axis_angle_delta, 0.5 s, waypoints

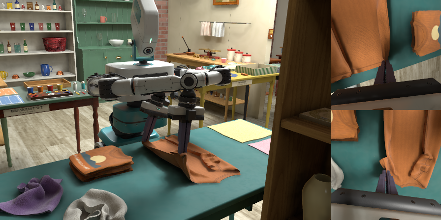R 576 -132 879, 8 -14 -99, 17 98 -12, 4. L 277 -112 816, -1 -35 -94, -1 -94 35, 4. Base. Camera 1392 -785 1350, -78 55 -29, 57 82 2

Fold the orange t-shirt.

right position: 0.1 4.7 0.4; rotation: -0.33 -0.23 0.92 10.0; gripper: 0.2
left position: 0.0 1.2 0.1; rotation: -1.00 0.06 0.03 8.7; gripper: 0.1
base: 0.0 0.0 0.0
